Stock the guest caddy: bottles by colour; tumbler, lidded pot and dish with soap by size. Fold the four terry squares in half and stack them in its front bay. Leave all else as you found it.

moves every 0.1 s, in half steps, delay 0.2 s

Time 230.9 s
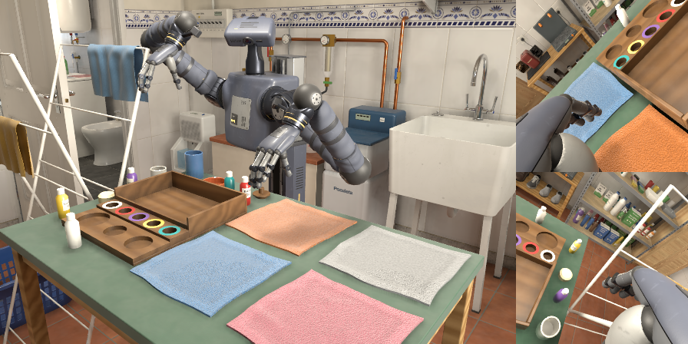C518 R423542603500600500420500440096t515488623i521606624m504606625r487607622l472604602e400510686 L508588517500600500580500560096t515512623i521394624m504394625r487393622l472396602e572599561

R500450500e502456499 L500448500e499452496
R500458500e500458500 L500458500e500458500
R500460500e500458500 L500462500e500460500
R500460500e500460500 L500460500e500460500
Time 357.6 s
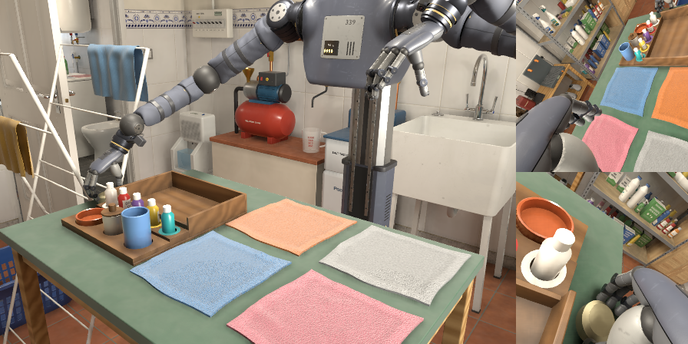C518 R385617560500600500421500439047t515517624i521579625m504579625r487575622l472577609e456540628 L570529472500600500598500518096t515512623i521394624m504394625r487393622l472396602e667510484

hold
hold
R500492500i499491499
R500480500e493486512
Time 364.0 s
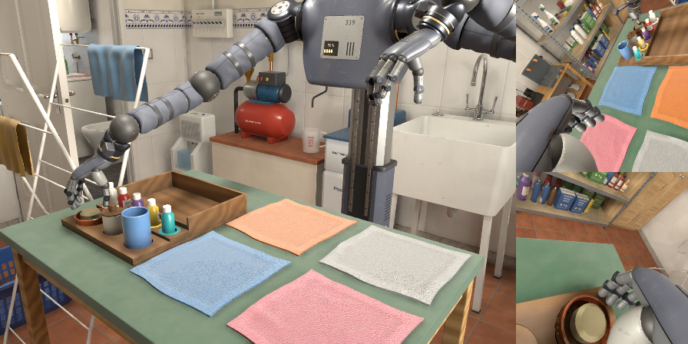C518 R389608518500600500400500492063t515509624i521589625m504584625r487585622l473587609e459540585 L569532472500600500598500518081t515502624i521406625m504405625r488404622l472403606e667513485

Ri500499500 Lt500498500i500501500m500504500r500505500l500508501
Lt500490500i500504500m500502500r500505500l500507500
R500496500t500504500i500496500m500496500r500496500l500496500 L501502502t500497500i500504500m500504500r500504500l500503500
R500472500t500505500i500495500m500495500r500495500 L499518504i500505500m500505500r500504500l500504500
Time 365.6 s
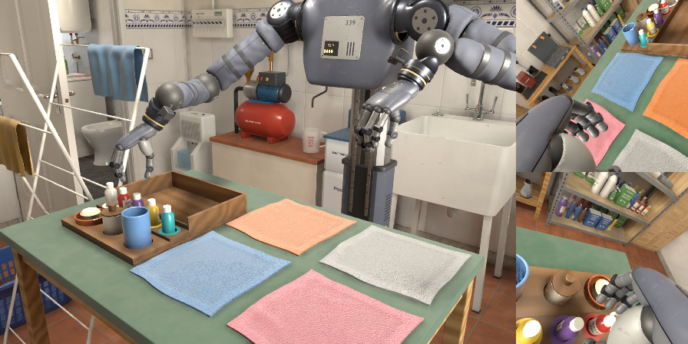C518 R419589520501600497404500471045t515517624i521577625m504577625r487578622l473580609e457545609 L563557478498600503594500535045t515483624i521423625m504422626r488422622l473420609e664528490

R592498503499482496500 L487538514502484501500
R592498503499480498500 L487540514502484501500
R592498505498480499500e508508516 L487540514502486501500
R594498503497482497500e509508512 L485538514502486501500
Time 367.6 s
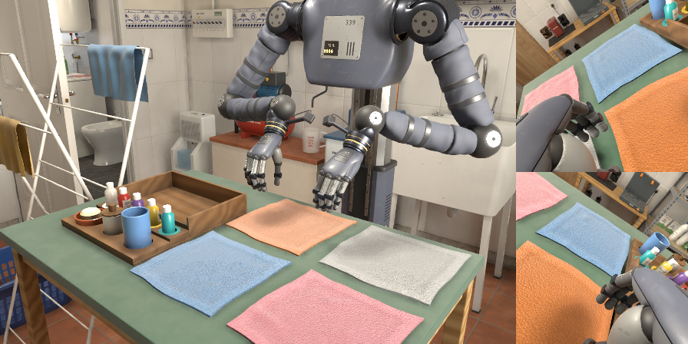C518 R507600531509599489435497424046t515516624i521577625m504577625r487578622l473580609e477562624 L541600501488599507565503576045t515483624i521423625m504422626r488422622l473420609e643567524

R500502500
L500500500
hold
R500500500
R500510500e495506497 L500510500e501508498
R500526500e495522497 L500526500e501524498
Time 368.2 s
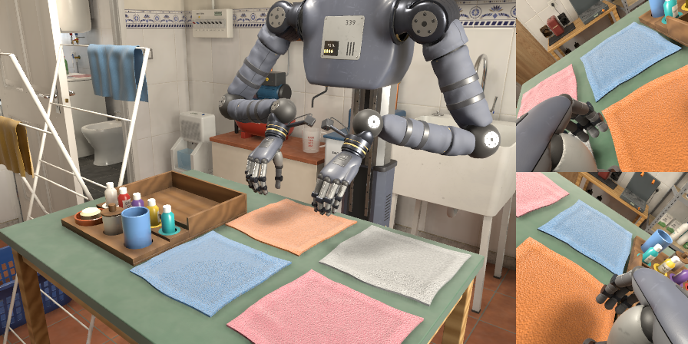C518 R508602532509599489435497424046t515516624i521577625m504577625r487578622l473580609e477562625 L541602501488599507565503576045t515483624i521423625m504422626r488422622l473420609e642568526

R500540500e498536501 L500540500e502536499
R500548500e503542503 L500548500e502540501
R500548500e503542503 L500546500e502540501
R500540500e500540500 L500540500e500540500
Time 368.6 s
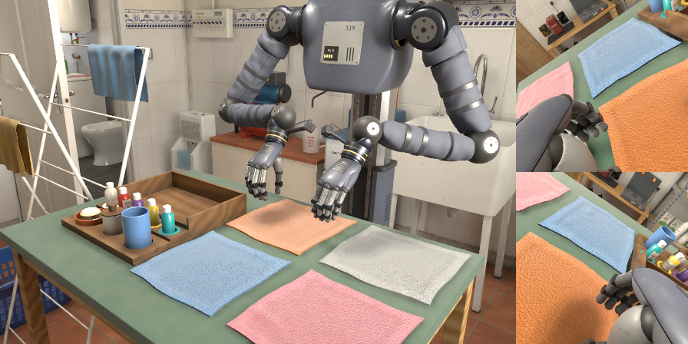C518 R508607532509599489435497424046t515516624i521577625m504577625r487578622l473580609e477567625 L541607501488599507565503576045t515483624i521423625m504422626r488422622l473420609e643572526

R500532500e498538499 L500532500e499540498
R500518500e495530497 L500518500e499532496
Le499514498
hold
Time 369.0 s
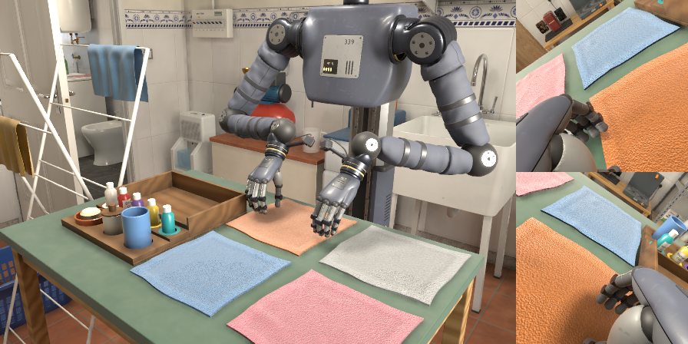C518 R508616532509599489435497424046t515516624i521577625m504577625r487578622l473580609e477576625 L541616501488599507565503576045t515483624i521423625m504422626r488422622l473420609e643581526

hold
hold
hold
R500502500 L500502500
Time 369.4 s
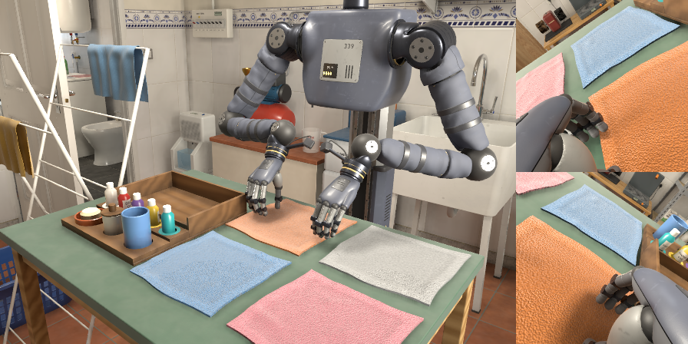C518 R508617532509599489435497424046t515516624i521577625m504577625r487578622l473580609e477577625 L541617501488599507565503576045t515483624i521423625m504422626r488422622l473420609e643583525

R500504500 L498506501
R501508502 L499508502
R501512502 L499510502
R499512502 L499512502
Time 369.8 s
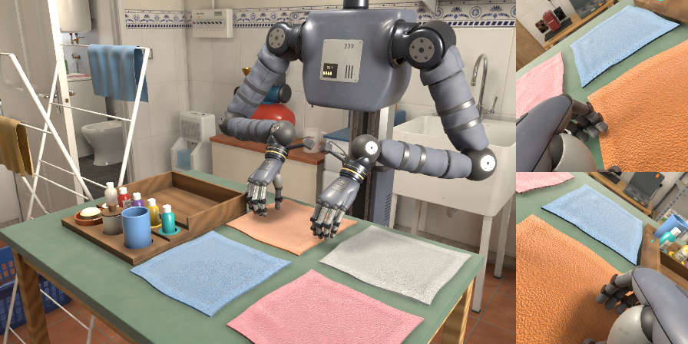C518 R508618532509599489435497424046t515516624i521577625m504577625r487578622l473580609e477577625 L541618501488599507565503576045t515483624i521423625m504422626r488422622l473420609e642583525

R498512501 L498512501
R500508500 L498508501
R500506500 L499508502
Rm499501500
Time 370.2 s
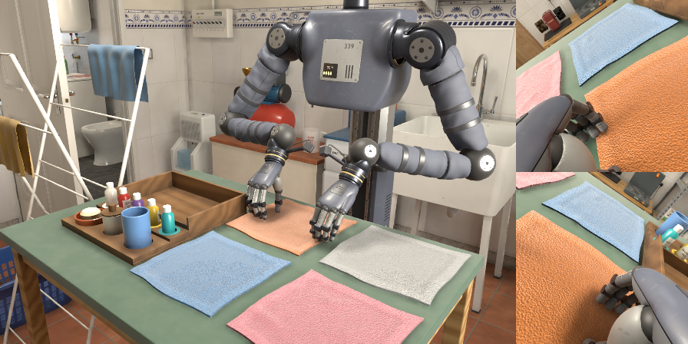C518 R508620532509599489435497424046t515516624i521577625m504577625r487578622l473580609e477577626 L540620501488599507565503576046t515484624i521423625m504423625r488422622l473420609e642583526

Lt500500501m500499500
Rt500501500
hold
R498506501t501504500i500496500m500497501r500496500l500497500 Lt500496500i500504500m500504500r500504500l500505500
Rt501505500i500495500m500496501r500495500 Lt500495500r500505500
Ri500495500r500495500l500496500 Li500505500m500505500r500505500l500505500
Rt500505500i500495500m500495500r500494500l500496500 Lt501494500i500504500m500505500r500505500l500505500
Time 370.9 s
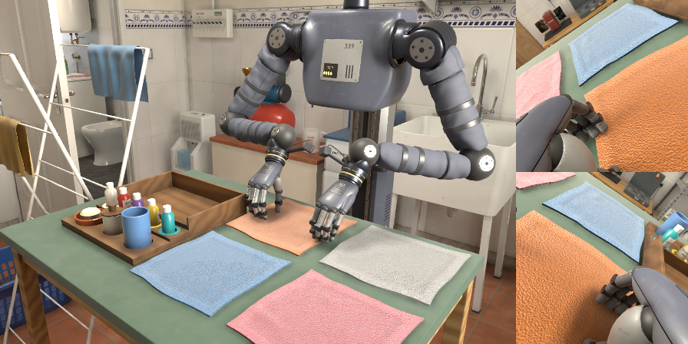C518 R508620532509599489435497424045t515516624i521576625m504577625r487577622l473579609e477577626 L540620502488599507565503576045t515483625i521424625m504423625r488422622l473421609e642583526

Rt500505500i500495500m500494500r500494500l500496500 Li500504500m500505500r500505500l500505500
Ri500495500m500499500r500494500l500496500 Lt501499499i500504500m500505500r500505500l500505500
Rt500505500i500495500r500494500l500496500 Li500504500m500506499r500505500l500505500
Rt500506500i500495500r500494499l500496500 Li500504500r500505500l500505500
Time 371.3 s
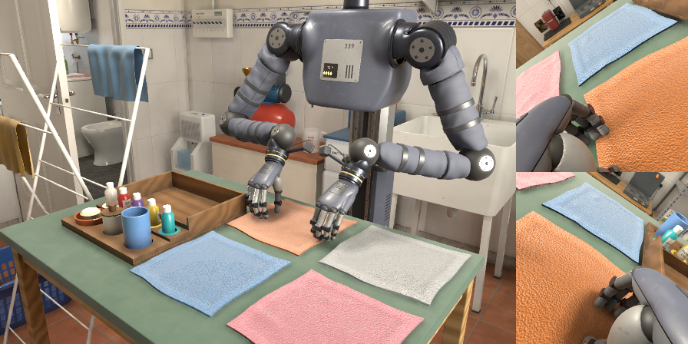C518 R508620532509599488435497424039t515519625i521571625m504575626r487572622l473575609e477577626 L540620502488599507565503576040t514482625i521429625m504426625r488428622l473427609e642583526

Ri500495500r500493499l500495500 Li500504500m500501500r500505500l500505500
Rt500507500i500494500r500493499l500495500 Lt501499500i500504500r500505500l500505500
Rt500502499i500494500r500495500l500494500 Li500505500r500505500l500505500
Ri500494500m500499500r500495500l500494500 Li500505500r500505500l500505500
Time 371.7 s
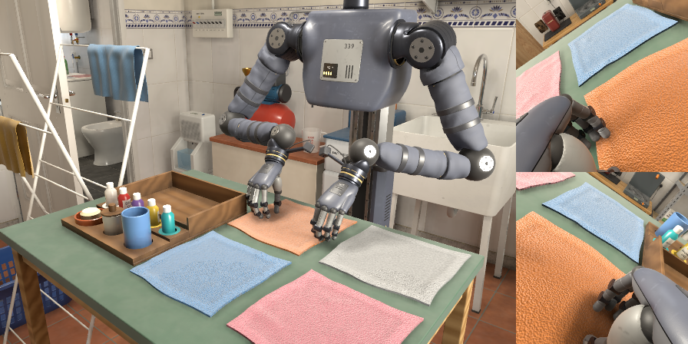C518 R508620532509599488435497424034t515521625i521564626m504576626r487565622l472569610e477577626 L540620502488599507565503576037t514484624i521434625m504428625r488435622l472434609e642583526

Ri500494500r500495500l500494500 Li500505500r500505500l500505500
Ri500494500r500494500l500494500 Li500505500r500505500l500505500
Ri500494500r500494500l500494500 Li500506500r500505500l500505500
Ri500493499r500494500l500494500 Li500506500r500506500l500505500
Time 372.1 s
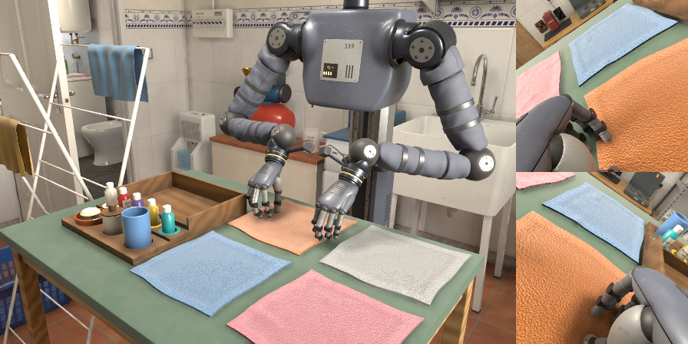C518 R508620532509599488435497424031t515521624i521557626m504576625r487559622l472562610e477577626 L540620502488599507565503576035t514484624i521439626m504428625r488441622l472440609e642583526

Ri500493498r500493499l500494500 Li500506500r500506500l500505500
Rt501514498i499493497m500496499r501501499l500503500 Li500507499r500506500l500505500
Rt502526493i499489495m500493498 Li500507499r500505500l500505500
Rt503533489i499487494m500491498r501501499 Lt501496500r500501500l500502500
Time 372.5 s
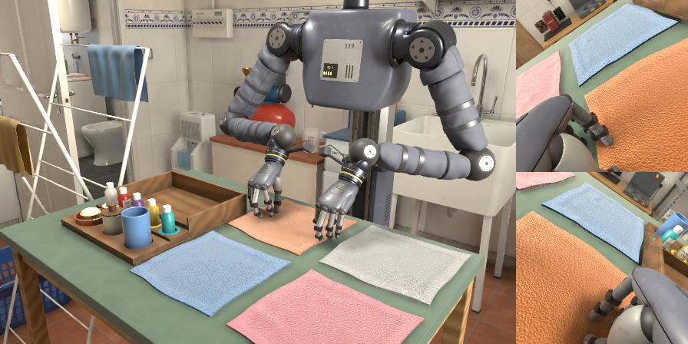C518 R508620532509599488435497424026t515521624i521549625m504575625r487556623l472554610e477577626 L540620502488599507565503576032t514484624i521445626m504428625r488448622l472446609e642583526

Ri499488494m500490498r500496498l501500500 Lt502484498i499506497m500504499r500493499l501493500
Rt503520492i498486493r500497499l500498500 Lt503472494i499511495m500508498l501493500
Ri499484492m500493499l500496500 Lt504464490i498514493m501511497r500495500
Rt504519492m500495499r500498499l500496500 Li499511495m501511497r500500501l500500499
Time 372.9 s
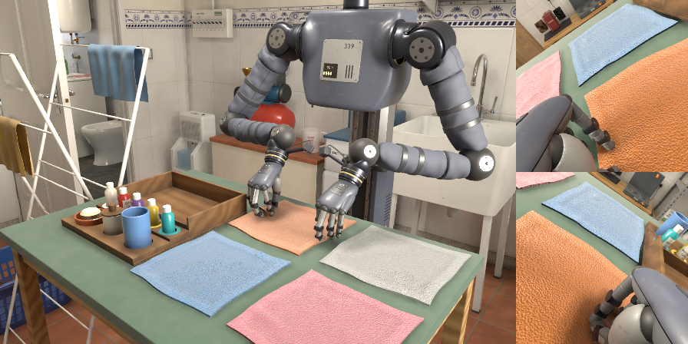C518 R507620532509599489435497424005t515538621i520546624m504571624r488556621l472559610e477577626 L540620502488599507565503576029t514483624i521451625m504428625r488452622l472450609e642583526

Rt504520492m500495499 L502504501t502480492i498512494m500510498r500503500l500503500
Rt504521491m500495499l500497499 Lt503481493i497514493m500508499r500504500l500504500
Rl500497499 Lt504481493m500507499r500504500l500504500
Rt505520491m500496500l500497500 Lt504481492m500507498r500504500l500504500
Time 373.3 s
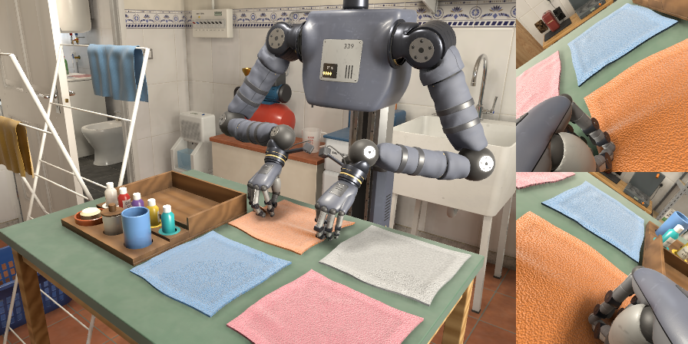C518 R507620532509599489435497424000t514540621i521546624m504563623r488554621l472555610e477577626 L540620501488599507565503576002t515462621i521455624m505436623r487446622l473444609e642583526

Lt504480491m500508498r500504500l500504500
Rt507513494i498488494l500498500
Lt505481492
Rt504489506i500504501m500502502r500500501l500498500 Lm500506499
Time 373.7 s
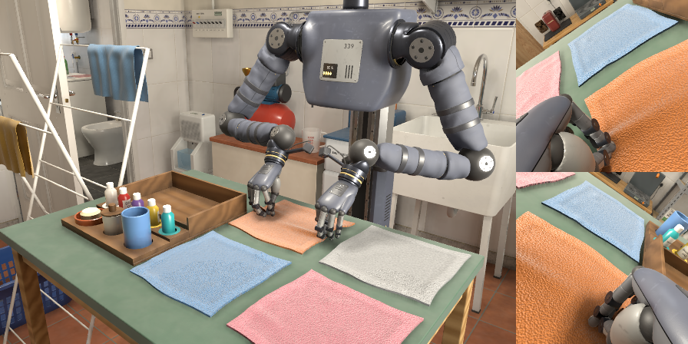C518 R507620532509599489435497424000t511549618i521542623m504560623r487553620l472551609e477577626 L540620501487599507565503576000t513459621i522455624m504440623r487452622l472450609e642583526

Rt504492506m500499502r500498501
Lt505481491m500507498
R502502501t505498503i500502501m500498501r500496501 L504502501
R502498501t505499503m500497501r500495500 L504498501t505481491
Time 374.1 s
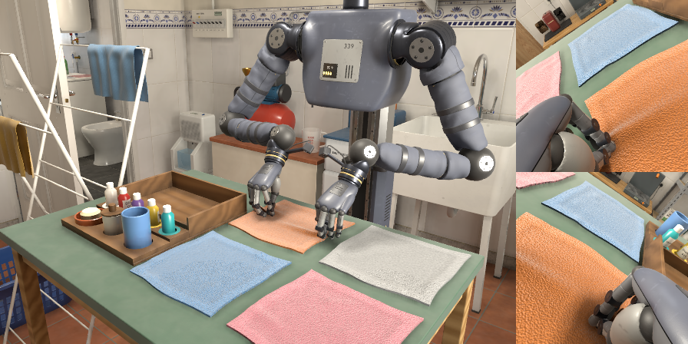C518 R507620532509599489435497424000t510545621i521544623m504560624r487553621l472549609e477577626 L540620501487599507565503576000t513458621i522454624m504442624r487453622l472451609e642583526

R502494501m500496501r500494500 L502494501
R501490502t505500502m500495500 L502488501
R500486500m500494499 L500484500
R500484500m500493499 L499484498
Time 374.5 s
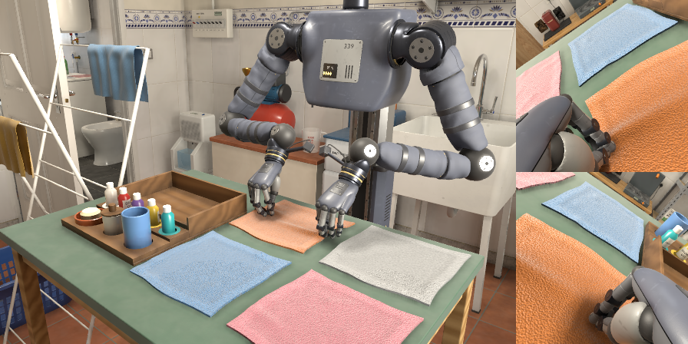C518 R508619532509599489435497424000t510547623i521547625m504558626r487549622l472549609e477577626 L540619502488599507565503576000t513457620i522454624m504445623r487453622l472451609e642583526

R500484500m500493499 L499486498
R500486500m500492499 L500486500
R500486500m501491498 L500486500
R500488500t505509498i500497499m501494497 L500488500
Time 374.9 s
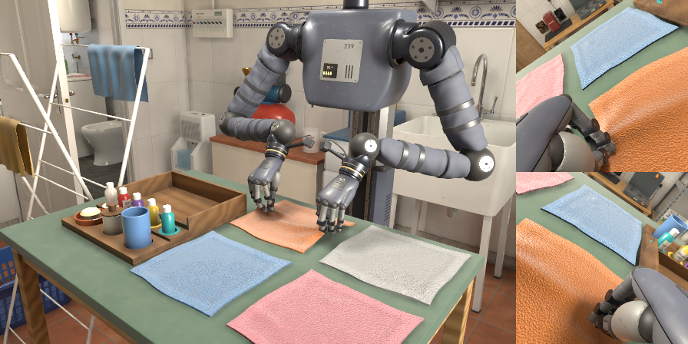C518 R508616532509599489435497424000t510547624i521548625m503556627r487547622l472549609e477577625 L540616501488599507565503576000t512457620i522454624m504445623r487453622l472451609e642583526

R500494500t505497501i500503501m501496498r500504500l501504500
Rt504497500m500496497
Rt504496500 L500500500
hold
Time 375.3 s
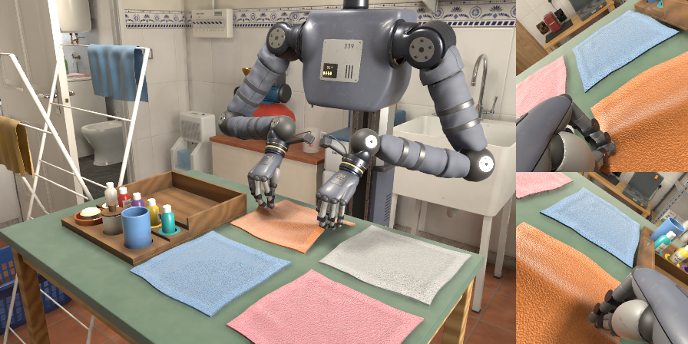C518 R508614532509599489435497424000t511547624i521548625m504555628r487547622l472549609e477577625 L540614501488599507565503576000t512457620i522454624m504445623r487453622l472451609e641584525

Rt505507498i500498499m501494497
Rt504504499i500500499m501495498
Rt504499500i501503500m501496498
Rt503498500i501504501m500497498
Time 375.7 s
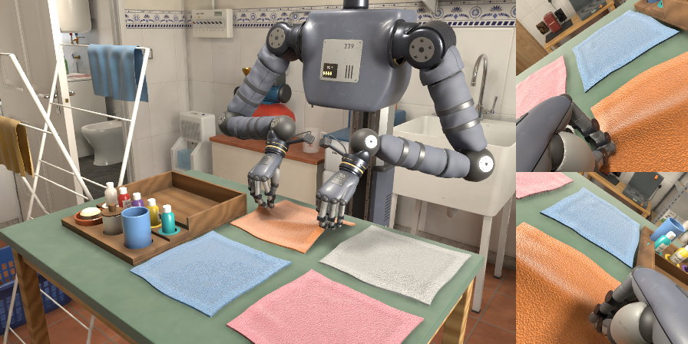C518 R508614532509599489435497424000t511545623i521548625m503554627r487551622l473552609e477577625 L540614501488599507565503576000t512457620i522454624m504445623r487453622l472451609e641584525

hold
Rt503500500i501504501m500497499
Rt503501500
hold
